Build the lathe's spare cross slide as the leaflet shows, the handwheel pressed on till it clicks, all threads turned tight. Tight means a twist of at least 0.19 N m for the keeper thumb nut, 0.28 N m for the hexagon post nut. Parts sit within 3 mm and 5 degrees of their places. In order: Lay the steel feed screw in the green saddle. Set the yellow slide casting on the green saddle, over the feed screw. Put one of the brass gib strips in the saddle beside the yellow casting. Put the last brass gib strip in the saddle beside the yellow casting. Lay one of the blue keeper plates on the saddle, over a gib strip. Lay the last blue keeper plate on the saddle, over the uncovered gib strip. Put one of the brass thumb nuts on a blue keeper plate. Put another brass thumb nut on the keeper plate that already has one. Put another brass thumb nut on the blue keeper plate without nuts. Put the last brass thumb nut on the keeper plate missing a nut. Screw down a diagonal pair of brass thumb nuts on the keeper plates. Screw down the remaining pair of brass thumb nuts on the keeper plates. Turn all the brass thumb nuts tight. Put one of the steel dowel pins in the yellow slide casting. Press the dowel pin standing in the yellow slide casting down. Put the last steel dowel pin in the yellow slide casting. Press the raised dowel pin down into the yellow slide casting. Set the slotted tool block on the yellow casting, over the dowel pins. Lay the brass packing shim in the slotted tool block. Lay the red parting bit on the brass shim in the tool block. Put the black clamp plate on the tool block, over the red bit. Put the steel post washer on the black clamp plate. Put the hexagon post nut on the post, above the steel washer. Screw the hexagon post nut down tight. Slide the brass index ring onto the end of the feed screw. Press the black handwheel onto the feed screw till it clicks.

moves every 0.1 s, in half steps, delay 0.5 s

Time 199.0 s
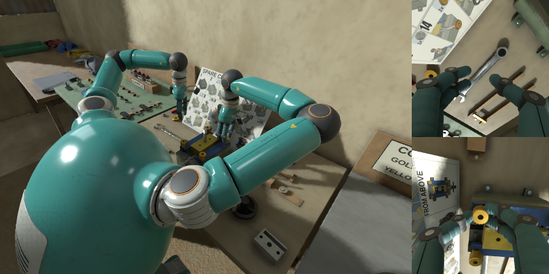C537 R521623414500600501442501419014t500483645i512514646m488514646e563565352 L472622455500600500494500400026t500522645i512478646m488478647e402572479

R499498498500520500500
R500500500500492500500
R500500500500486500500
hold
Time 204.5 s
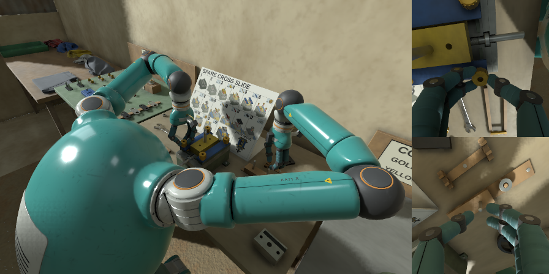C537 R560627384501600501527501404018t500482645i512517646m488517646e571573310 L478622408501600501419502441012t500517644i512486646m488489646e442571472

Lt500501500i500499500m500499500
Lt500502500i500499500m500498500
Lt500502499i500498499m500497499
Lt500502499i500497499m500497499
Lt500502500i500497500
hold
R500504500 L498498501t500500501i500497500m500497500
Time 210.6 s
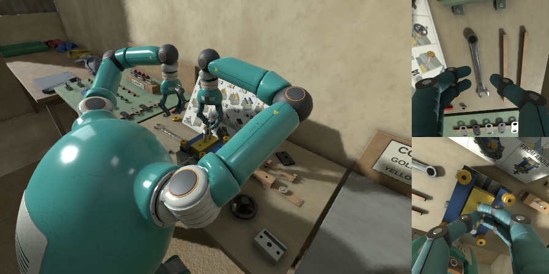C537 R505610418506600495597493475000t500492645i512506645m488510647e552561367 L464613447500600501420500440027t500523645i512478646m488479647e400573479

hold
R500500500
hold
hold
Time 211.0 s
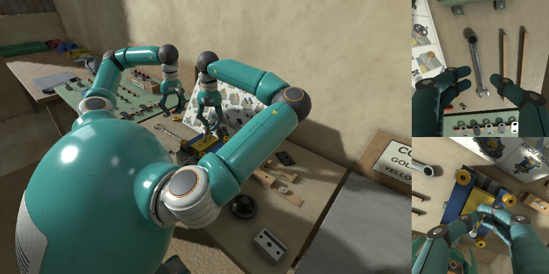C537 R505611418506600494597492475000t500492645i512506645m488509647e552562367 L464613446500600501420500440027t500523645i512478646m488479647e400573479

hold
Rt500502500m500494498
hold
R501500502t500501500m500496499
Rm500499500
Rt500500499i500501500m500501500
Rt500498499i500503500m500502499
Rt500496499i500504500m500504499
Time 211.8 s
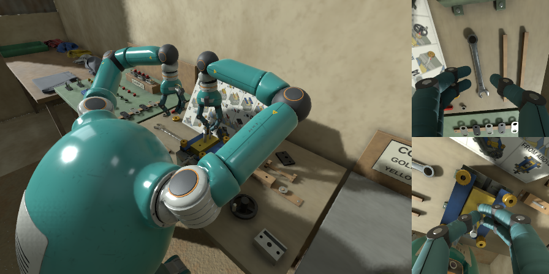C537 R505611418506600494597492475000t500492645i512506645m488509646e552562367 L464613446500600501420500440027t500523645i512478646m488479647e400573479

Rt500495500i500505500m500505500
Rt500494501i500507501
Ri500506501
Ri500505501
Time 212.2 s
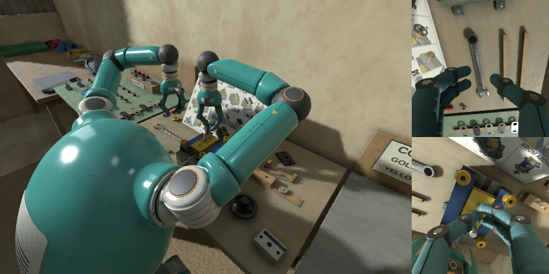C537 R505611418506600494597492475000t500491645i512506645m488510647e552562367 L464613446500600501420500440027t500523645i512478646m488479647e400573479

Rm500501500
R500496500
R500476500
R503456498502500506500
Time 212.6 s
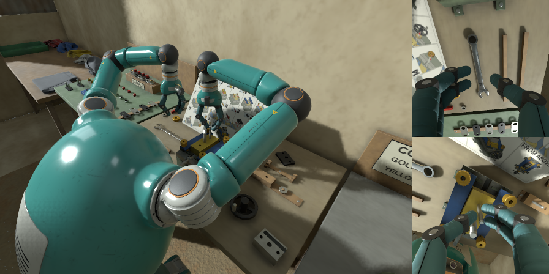C537 R505612418506600494597492475010t500486645i512511646m488514646e552562367 L464613446500600501420500440027t500523645i512478646m488479647e400573479

R511466492510500525500
R521486488517502544500
R525498484519502550500
R522498486517500544500
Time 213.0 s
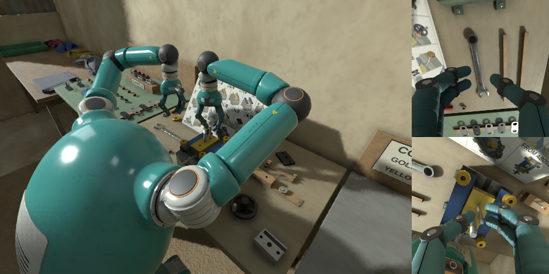C537 R505611418506600494597492475015t500484645i512515646m488516647e552562367 L464613446500600501420500440027t500523645i512478646m488479647e400573479

R511500495510500527500
R502500499
hold
hold
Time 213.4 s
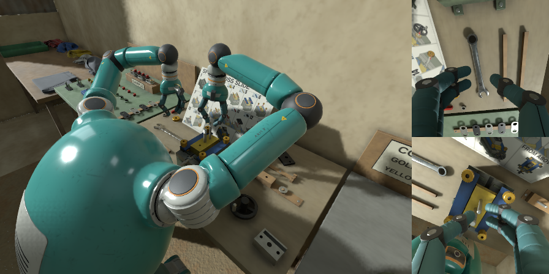C537 R507605417488599501596512475015t500484645i512516646m488516647e559564359 L464613447500600501420501440027t500523645i512478646m488479647e400573479

hold
hold
R500502500
hold
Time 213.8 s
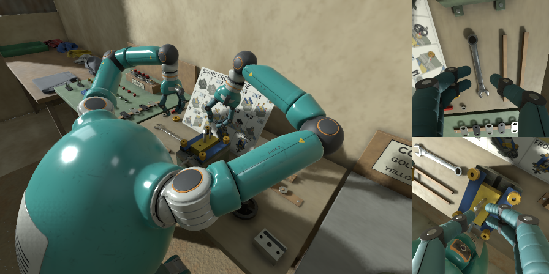C537 R509604415467594509591534477015t500484645i512516646m488516647e566572349 L464613446500600501420500440027t500523645i512478646m488479647e400573479

hold
hold
R500512500
R500524500
R502524499
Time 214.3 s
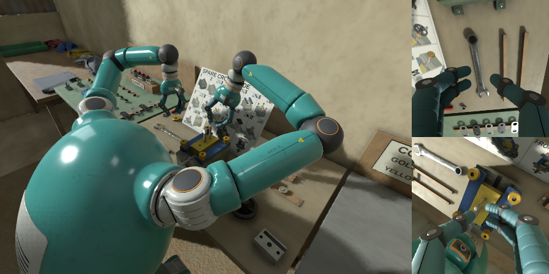C537 R509605415467594509591534476015t500484645i512516646m488516647e566572349 L464613446500600501420500440027t500523645i512478646m488479647e400573479

R500516500
R500514500
R500518500
R500522500e502504499
R500524500497500500500e502504499
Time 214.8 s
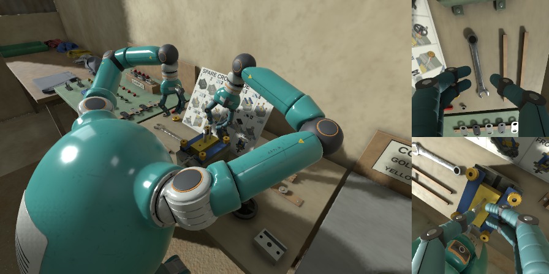C537 R509607415467594509591534477015t500484645i512516646m488516647e566573349 L464613446500600501420500440027t500523645i512478646m488479647e400573479

R502526499t500500501
R502532499t500501501
R502536499
R502536499
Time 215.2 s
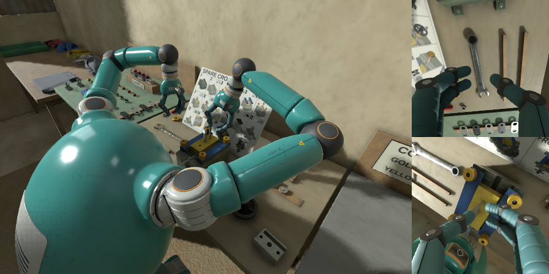C537 R509610415467594510591534477016t500483645i512516646m488516647e567575349 L464613446500600501420501440027t500523645i512478646m488479647e400573479

R502538499t500503501
R502538499
Rt500503501
hold
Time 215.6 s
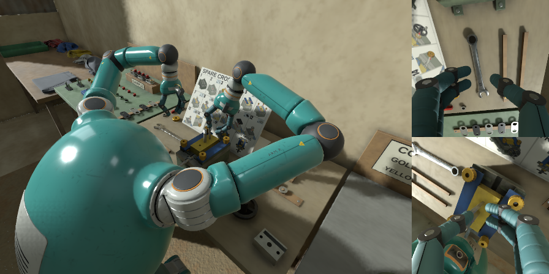C537 R509611415466594510591535477017t500481645i512516646m488516647e567575348 L464613446500600501420501440027t500523645i512478646m488479647e400573479

hold
R507502490492508496500t500492501i500510500m500509500 Lt500495500i500504500m500505500
R518476477486522495500t500481501i500518500m500518500
R531462458480548492500t500470500i500525500m500525500 Li500504500m500504500
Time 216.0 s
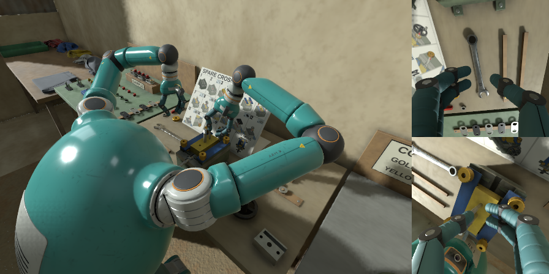C537 R509615415466593510590536477017t500482645i512516646m488516647e568577348 L464613446500600501420500440027t500523645i512478646m488479647e400573479

R543466437476570490500t500478499i500520500m500520500 Lt500498499i500501500m500502499
R549496428474578492500t500490499e509466420 Lt500496499i500503500m500503499
R553524427475582493500 Lt500499500i500501500m500501500
R553536430477582492500 Lt500497499i500502499m500503499
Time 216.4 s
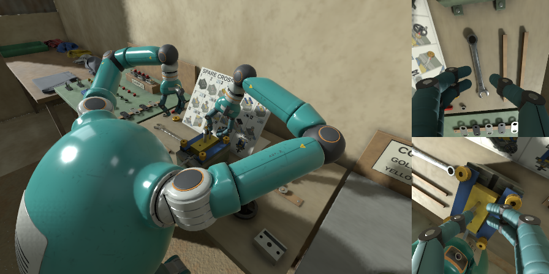C537 R510614414467594509589534471024t500478646i512520647m488520647e568576347 L464613446500600501420500440024t500521645i512480646m488480647e400573479

R553538430479584491500t500501500 Lt500502501i500500501m500499501
R553538430481584491500 Li500500501
R553540427483584490500 Lt500502501
R553540427485586489500 Lm500499500
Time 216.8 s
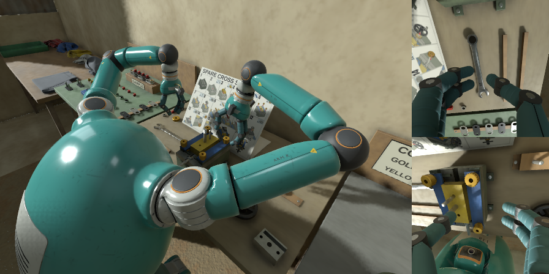C537 R519609402475597507568523431070t500454646i512541647m488541647e569569334 L464613446500600501420501440017t500518645i512482646m488484646e400573479

R553538430487586489500
R551538431490582490500
R549538435492580489500
R539544447493564490500
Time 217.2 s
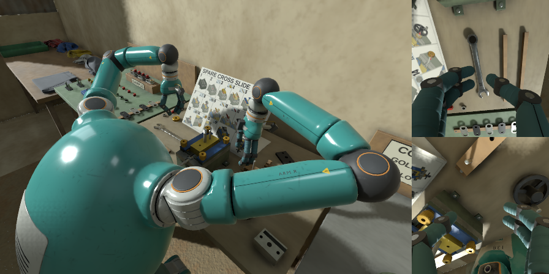C537 R533618384486599505505506400070t500455645i512543647m488543647e570568316 L464613446500600501420500440017t500518645i512483647m488484647e400573479

R526546464495544494500
R513530483498522497500
R505510496
hold
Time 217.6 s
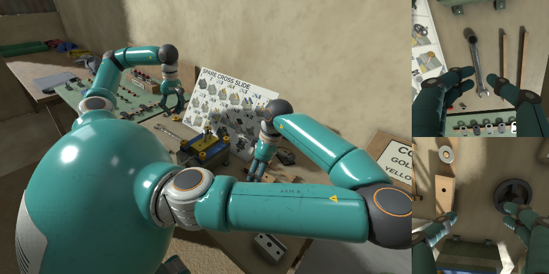C537 R545627368496600502444499417070t500455645i512543647m488543647e567570297 L464613446500600501420500440017t500518645i512483647m488483647e400573479

hold
hold
hold
B498498500
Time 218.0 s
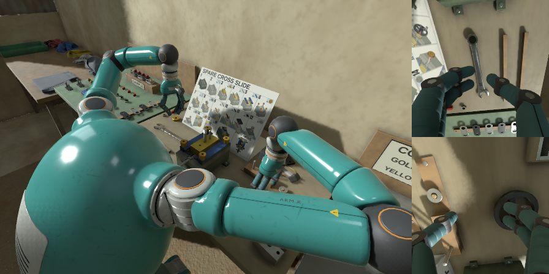C537 R550635362500600500423500436070t500455645i512543647m488543647e565571289 L464613446500600501420500440017t500518645i512483647m488483647e400573479

B491493500
B481485500
B472478501
B466472501
B462469501
B462469500
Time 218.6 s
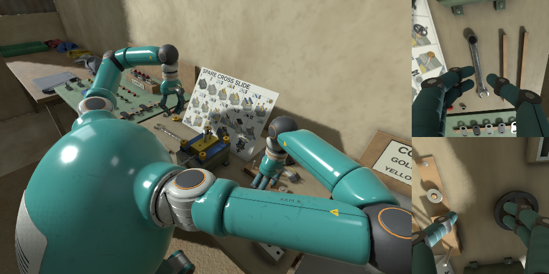C537 R550635361500600500423500436070t500455645i512543647m488543647e565571288 L464613446500600501420500440017t500518645i512483647m488483647e400573479

B464471500
B469475501
B476480501
B485488500
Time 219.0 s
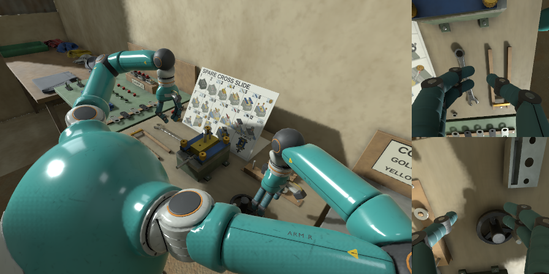C537 R549635345500600500423500436070t500455645i512543647m488543647e564571274 L462613429500600500420500440017t500518645i512483647m488483647e399573464

R501500504500500500500 B494495500
hold
hold
hold
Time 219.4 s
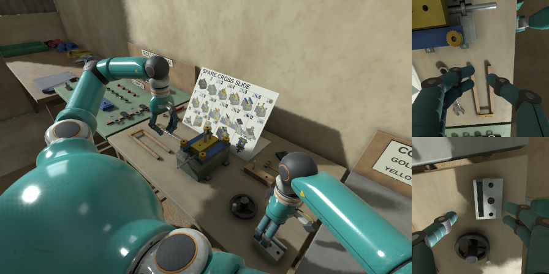C537 R547635325500600500424500435070t500455645i512543647m488543647e562571254 L460612409500600501420501440017t500518645i512483647m488483647e397573444

hold
hold
hold
hold
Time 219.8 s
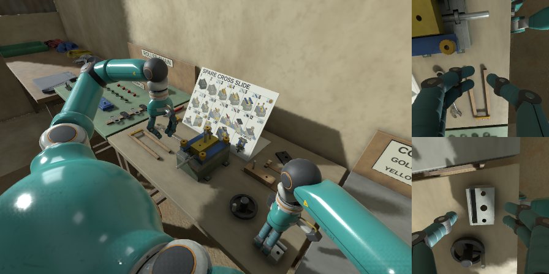C537 R547635322500600500424500435070t500455645i512543647m488543647e562571249 L460613407500600501420500440017t500518645i512483647m488483647e396573439

L518494497500476500500
L538486495500450500500
L556480492500432500500
L563478489501418502500
L566478489501412502500e566474489
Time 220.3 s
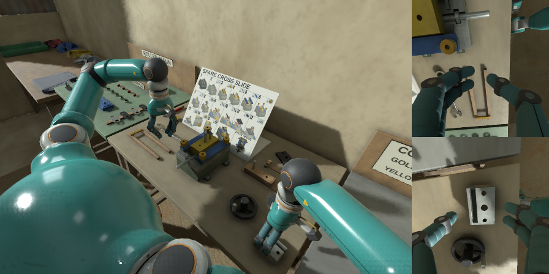C537 R547635322500600500424500435070t500455645i512543647m488543647e562571249 L460613406500600501420500440017t500518645i512483647m488483647e396573439

L567478491500412500500e558470485
L567476491502410499500
L566478489502412499500
L566480489500412500500
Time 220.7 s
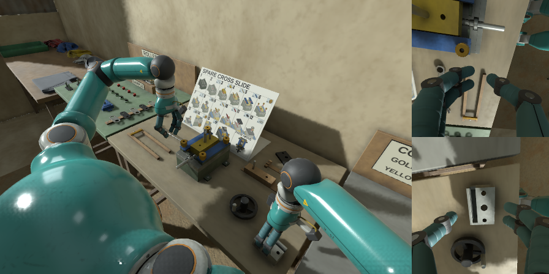C537 R547635322500600500424500435070t500455645i512543647m488543647e562571249 L468610406500600500444500417017t500518645i512483647m488483647e405571439

L567484491500410500500
L567492491503410500500e553476471
L566502489502410499500e552478470
L568516488502410499500e552492472
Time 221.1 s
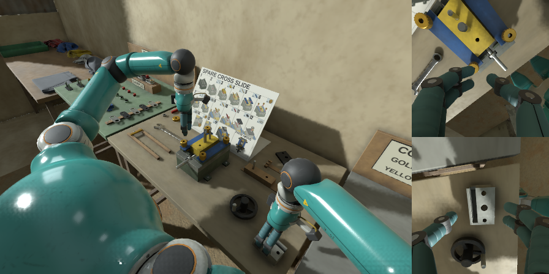C537 R547635322500600500424500435070t500455645i512543647m488543647e562571249 L483605403500600500508500400017t500518645i512483647m488483647e419566436

L567528491500410500500e552498472
L567536491500412500500
L567538491502412499500
L566540489502410499500
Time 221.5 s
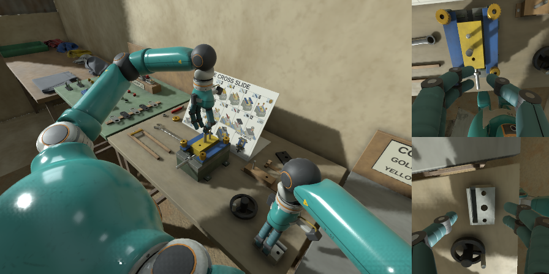C537 R547635322500600500424500435070t500455645i512543647m488543647e562571249 L496601402500600500562500422017t500518645i512483647m488483647e432561430

L566540489502410499500
L566540489502412499500
L566540489502412499500
L566540489500412500500
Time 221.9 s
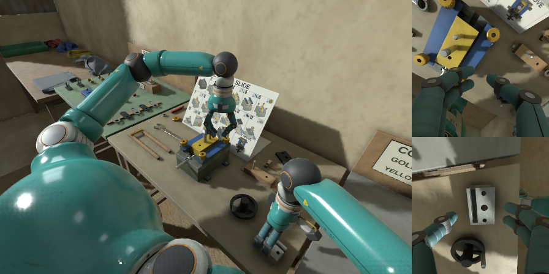C537 R547635322500600500424500435070t500455645i512543647m488543647e562571249 L513607399499600499599501486017t500518645i512483647m488483647e444560424

L565540490500416500500
L557536491502426499500
L544528493500442497500
L522516496500468497500
